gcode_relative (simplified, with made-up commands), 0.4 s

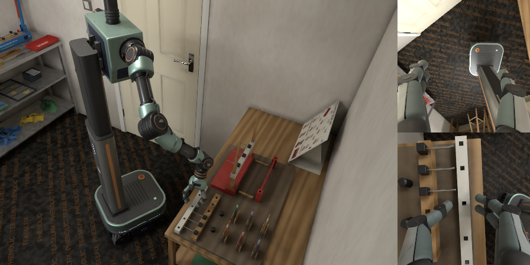R 116 -653 67, -35 -20 -91, -50 87 0, 42, tips 0 -30 145, 12 29 146, -12 29 147. L 242 255 186, 0 4 -100, -5 -100 -4, 126, tips 0 75 145, 12 -74 147, -12 -74 147. Base. Camera -400 -1399 1329, 43 61 -66, 84 -54 5

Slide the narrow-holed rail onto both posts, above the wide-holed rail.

T1 G91 G1 X0.6 Y1.6 Z-27.0 A0.0 B0.0 C0.0 S41.7
